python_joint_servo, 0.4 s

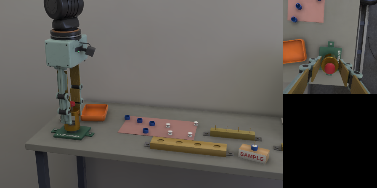R joints 27 53 88 0 39 157, 811 -401 73, 0 0 -100, 6 100 0, 57. Torso joints 151. Camera 331 643 544, 22 -91 -34, -97 -23 0
arm.servo_j([0.473, 0.931, 1.535, -0.004, 0.674, 2.736])
arm.gripper.move(0.057)
torso.move(0.151)

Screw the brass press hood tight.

arm.servo_j([0.474, 0.931, 1.536, -0.002, 0.672, 2.068])
